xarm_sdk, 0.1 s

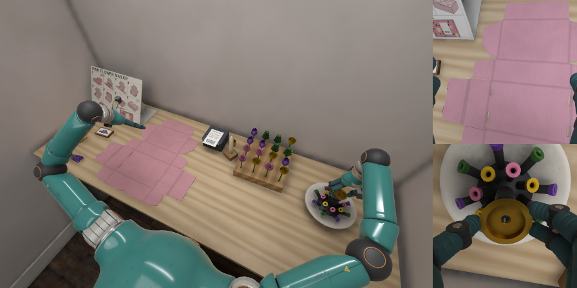R 593 -467 144, -1 0 -100, -29 96 0, 45, tips 0 -32 145, 12 30 146, -12 31 147. L 457 465 302, 60 23 -77, 8 -97 -23, 126, tips 0 75 145, 12 -74 147, -12 -74 147. Base. Camera 53 -178 898, 57 29 -76, 43 -90 -2
right.set_servo_cartesian([592.9, -466.5, 144.5, -179.9, -0.7, -163.4])
right.set_gripper_position(301)
right.move_thumb(0.0, -31.5, 145.2)
right.move_index(11.5, 29.9, 146.4)
right.move_middle(-11.5, 30.7, 146.6)
left.set_servo_cartesian([456.8, 465.2, 302.2, -163.3, -36.6, -5.7])
left.set_gripper_position(850)
left.move_thumb(0.0, 75.1, 145.5)
left.move_index(11.5, -74.1, 146.5)
left.move_middle(-11.5, -74.1, 146.5)
base.move(0.0, 0.0, 0.0)

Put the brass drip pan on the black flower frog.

right.set_servo_cartesian([592.4, -467.3, 139.6, -180.1, -0.5, -163.4])
right.set_gripper_position(200)
right.move_thumb(0.0, -26.6, 143.7)
right.move_index(11.5, 26.9, 145.7)
right.move_middle(-11.5, 27.7, 145.8)
left.set_servo_cartesian([456.7, 465.1, 302.2, -163.3, -36.7, -5.7])
base.move(0.0, -0.1, 0.0)
